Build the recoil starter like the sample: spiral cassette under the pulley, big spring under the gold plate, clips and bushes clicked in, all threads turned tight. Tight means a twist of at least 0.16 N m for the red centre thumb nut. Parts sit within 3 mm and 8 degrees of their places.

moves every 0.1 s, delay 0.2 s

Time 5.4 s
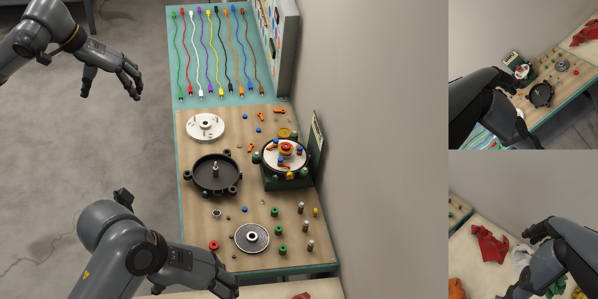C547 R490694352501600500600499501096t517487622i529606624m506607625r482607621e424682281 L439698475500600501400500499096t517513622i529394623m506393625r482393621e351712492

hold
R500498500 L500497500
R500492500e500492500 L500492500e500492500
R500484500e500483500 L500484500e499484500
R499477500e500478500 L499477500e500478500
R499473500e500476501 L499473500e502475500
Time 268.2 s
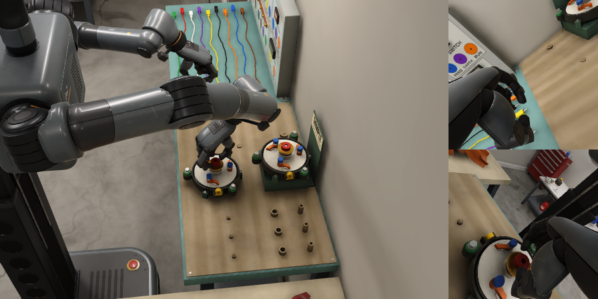C547 R499766483500600500419500442016t517524608i526569609m506544575r487540566e485671438 L486756555500600500401500490009t517472608i525436609m506456575r487460566e378729579

R499500501500472500500
R499499501500489500500e500500501
hold
R500500500500500500500
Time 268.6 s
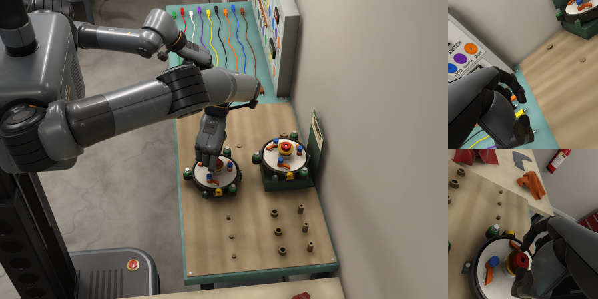C547 R498766483500600500468500405016t517524608i526569609m506544575r487540566e483668442 L486756555500600500401500490009t517472608i525436609m506456575r487460566e378729579

hold
R500500500
Rt500501500i500498499
Rt500505500i499494499
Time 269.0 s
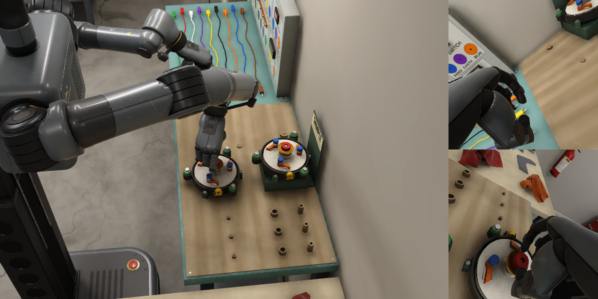C547 R499766483500600500470500405016t517524608i526569609m506544575r487540566e483669442 L486756555500600500401500490009t517472608i525436609m506456575r487460566e378729579

hold
Ri499495500
Rt500498500i499495500
Rt501500499i500498499
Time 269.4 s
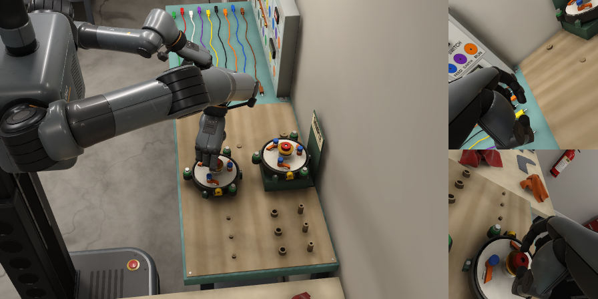C547 R499766483500600500470500405010t517527608i526564609m506544575r487540566e483669442 L486756555500600500401500490009t517472608i525436609m506456575r487460566e378729579

Rt501502499i500497498m500500498r500500498
R500500501500510500500t501506498i500495497m500500497r500500497
R500500502500524500500
R500500502500538500500t500506498i499493497m500500497r500500497
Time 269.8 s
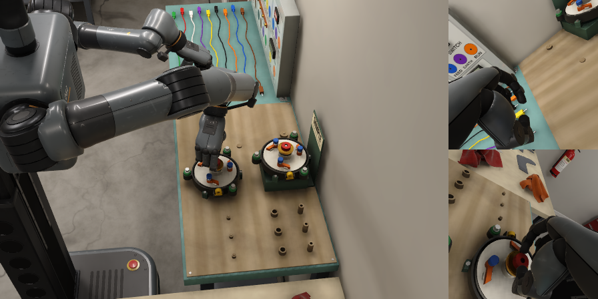C547 R499766483501600500468500405009t517527607i525563609m506544574r487541565e483669442 L486756555500600500401500490009t517472608i525436609m506456575r487460566e378729579

R500500502500548500500m500500497r500500497
R500501502500553500500t501506498i500491496m500500497
R501501501500554500500t501507498m500500497r500500497
R501501501500555500500t501508497i499490495m500500497r500501498e506504461
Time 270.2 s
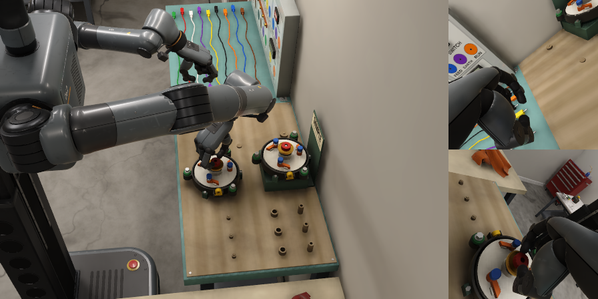C547 R499766483501600500420500440009t517528607i525563609m506544570r487541562e485674437 L486756555500600500401500490009t517472608i525436609m506456575r487460566e378729579

R501501501500555500500m500500497r500501498
R501501501500556500500t501509497i499489495
R501501500500555500500t501510496i499489494m500501498r500501498
R501501500501555500500e494489452
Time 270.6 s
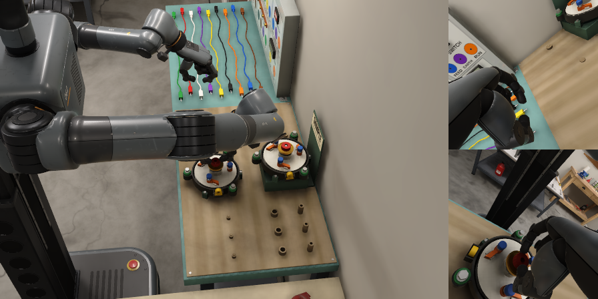C547 R499766484501600499401501517009t517528607i525563609m506544566r487541559e488677421 L486756555500600500401500490009t517472608i525436609m506456575r487460566e378729579

R501501499501555500500
R501501499500555500500t502511496i499488494m500500499
R501501499500555500500
R501501499500555500500
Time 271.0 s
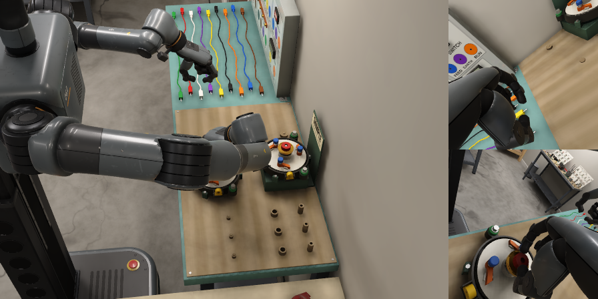C547 R500766483501600500446501584009t516528607i525563609m506545565r487542557e486673401 L486756555500600500401500490009t517472608i525436609m506456575r487460566e378729579

R500501499500555500500
R499501500500555500500
R499501501500555500500
R499500501500555499500e501477539
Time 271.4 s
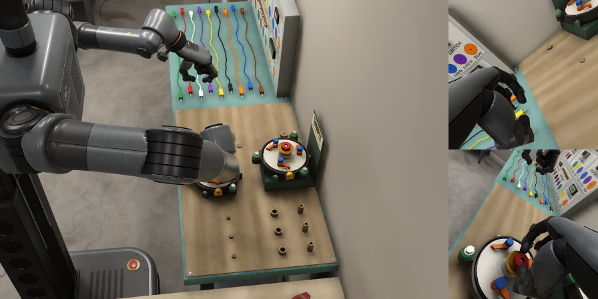C547 R500766483500600500525500597009t517528608i525563609m506545564r487542557e482662395 L486756555500600501401500490009t517472608i525436609m506456575r487460566e378729579

R500501500499555499500e505502522
R499501499498555499500e510524511
R499502498498554500500
R498502498499554500500
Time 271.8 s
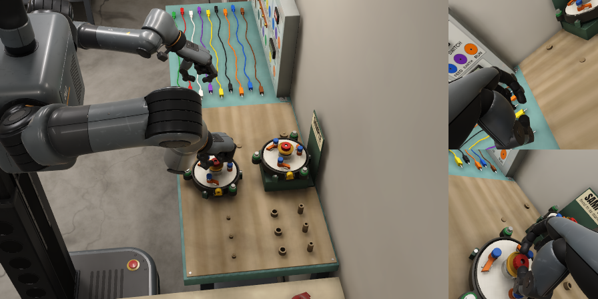C547 R500766483500600502588499547009t516527608i525561609m506545564r487542557e482653408 L486756555500600500401500490009t517472608i525436609m506456575r487460566e378729579

R498502499499555500500e506520535
R498502500499555500500
R497502500499554500500e503523529
R497502500500544500500
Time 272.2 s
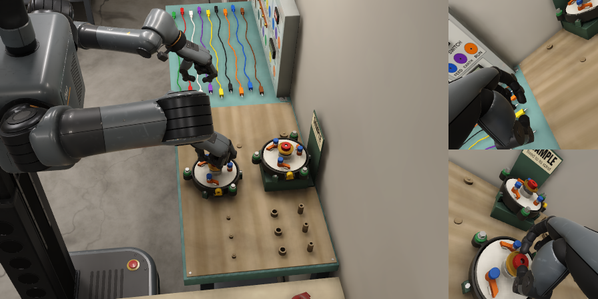C547 R500766482501600501595500468009t517527608i525562609m506545564r487542557e486662417 L486756555500600500401500490009t517472608i525436609m506456575r487460566e378729579

R498502500500527500500
R498502501500517500500
R498502501500514500500
R498502502500514501500e502528496
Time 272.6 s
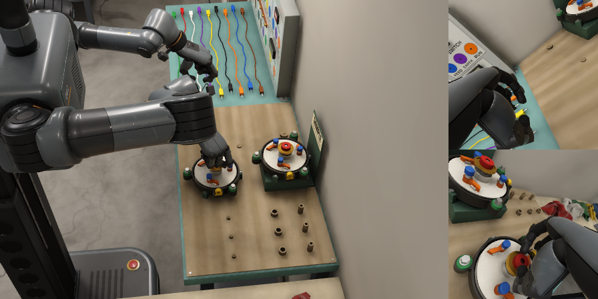C547 R499766482501600500565500424009t517528608i525562609m506545564r487542557e487670426 L486756555500600500401500490009t517472608i525436609m506456575r487460566e378729579

R498502501500511501500t501506498i500494497e502543485
R499502500t500499500i500499500
Ri500501500
Rt499498500i500502500
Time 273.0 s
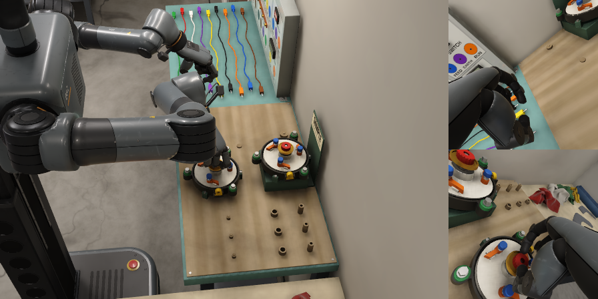C547 R499766482501600500548500412009t517528608i525562609m506545564r487542557e487681424 L486756555500600500401500490009t517472608i525436609m506456575r487460566e378729579

Rt499497500i500503500
Rt500496500i500503500
R501500501i500504500
Rt500499500i500504500m500499503r500499503
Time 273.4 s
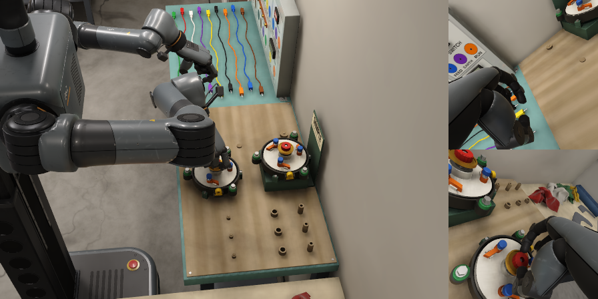C547 R499767482501600500548500412013t517525608i526565609m506545564r487542557e487683423 L486756555500600500401500490009t517472608i525436609m506456575r487460566e378729579

Rm500500506r500499505
Rt500501500m500499507r500498506
R500500500500493500500m500500506r500499505
R501500500500480500500m500500505r500499504
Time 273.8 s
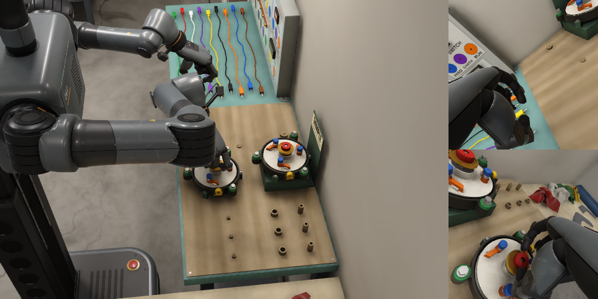C547 R499767482501600500548500412016t517523608i526569609m506544568r487541561e487683423 L486756555500600500401500490009t517472608i525436609m506456575r487460566e378729579

R501500500501465500500r500500503
R501500499501453500500
R501499498500447500500m500500501e499475471
R502500499500445500500
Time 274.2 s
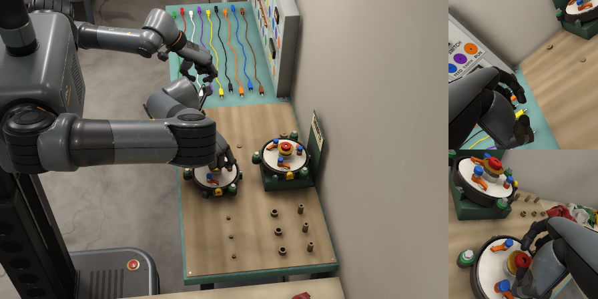C547 R499767483500600500577500436016t517524608i526569609m506544574r487540566e488680420 L486756555500600500401500490009t517472608i525436609m506456575r487460566e378729579

R502500500501445500500e493477466
R501500501501445500500
R501499501500444500500e489482464
R501499501500444500500
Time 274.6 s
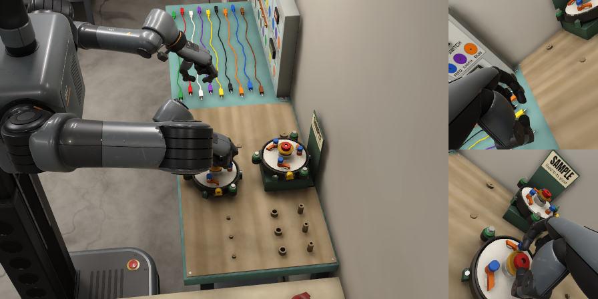C547 R500767483501600500599499512016t517524608i526569609m506544575r487540566e486670407 L486756555500600500401500490009t517472608i525436609m506456575r487460566e378729579

R501500501501445501500e490486476
R501500501501445501500
R501500501501444501500
R501500502501445501500
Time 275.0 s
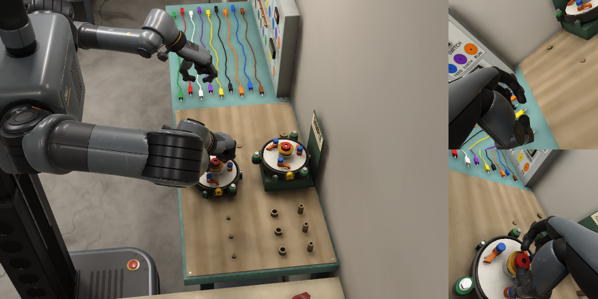C547 R500767483501600500559500581016t517524608i526569609m506544575r487540566e482663395 L486756555500600501401500490009t517472608i525436609m506456575r487460566e378729579

R501499502500445501500
R500499502500444501500e509504528
R500499501500444501500
R499501500500445501500
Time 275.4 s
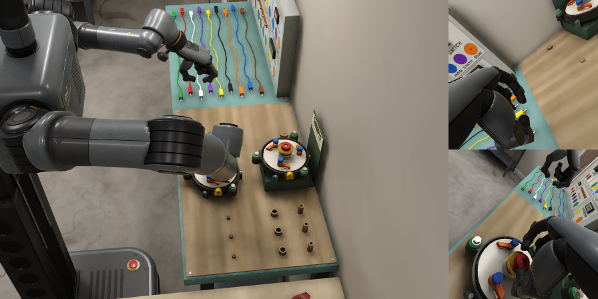C547 R500767484501600500480500598016t517524608i526569609m506544575r487540566e483660399 L486756555500600501401500490009t517472608i525436609m506456575r487460566e378729579

R499500502500445501500
R499499502500445500500e506519541
R499499502499445500500
R499500501499445500500
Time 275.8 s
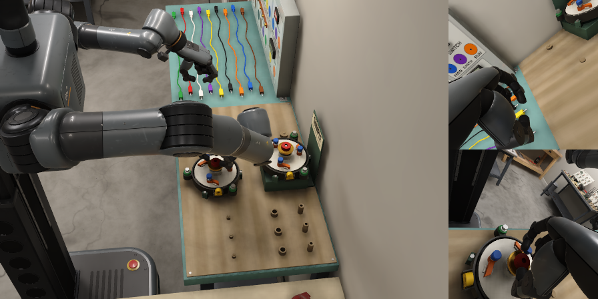C547 R499767484501600500415500552016t517524608i526569609m506544575r487540566e486665413 L486756555500600501401500490009t517472608i525436609m506456575r487460566e378729579

R498500501499444500500e496512540
R498499500499444500500
R499500500499445500500
R499499500500445500500e495503522
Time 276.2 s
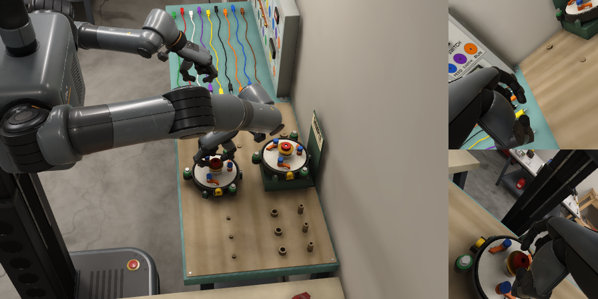C547 R499767483501600500404501473016t517524608i526569609m506544575r487540566e486671430 L486756555500600500401500490009t517472608i525436609m506456575r487460566e378729579

R499499500500448500500
R500500500500455500500
R499500500499468500500
R499500501499485500500
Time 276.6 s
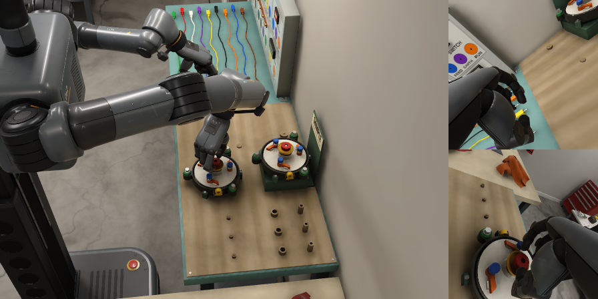C547 R499767483501600500451500413016t517524608i526569609m506544575r487540566e484671440 L486756555500600500401500490009t517472608i525436609m506456575r487460566e378729579

R500500501
hold
hold
hold
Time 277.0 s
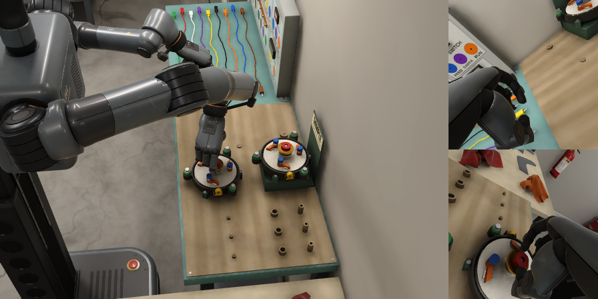C547 R499767483501600499470499404016t517524608i526569609m506544575r487540566e483668443 L486756555500600500401500490009t517472608i525436609m506456575r487460566e378729579

R500499500501500499500t501503500i500497500
Rt500505500i499495500
R500500500500500500500i499495500
Rt500503500i500494500
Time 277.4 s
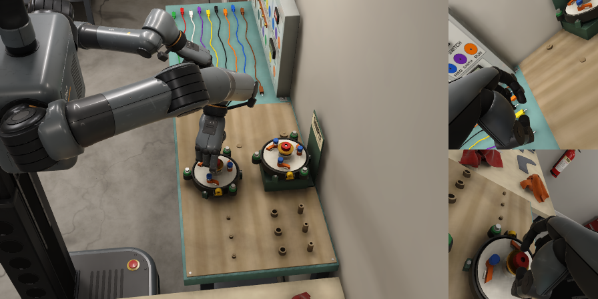C547 R499766483501600500470500405014t517525608i526567609m506544575r487540566e483668443 L486756555500600500401500490009t517472608i525436609m506456575r487460566e378729579

Rt500497500i499494500
Rt501501499i500496498m500500499
Rt501506497i500493495m500500497r500500497
Rt501511496i499491494
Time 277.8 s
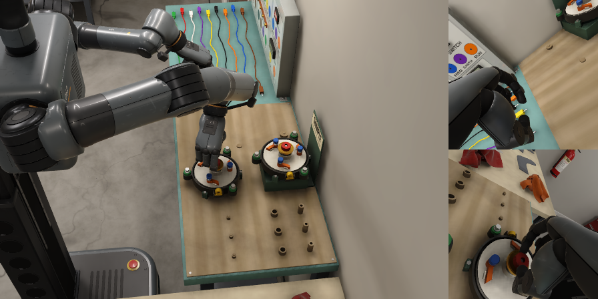C547 R499766483501600499470500405010t517527608i525562610m506544575r487540566e483668443 L486756555500600500401500490009t517472608i525436609m506456575r487460566e378729579

R500500501500502500500m500500497r500500497
R500500501500513500500t501511496i499488494m500500497r500500497
R500500501500528500500m500500497r500500497
R500500501500541500500m500500497r500500497
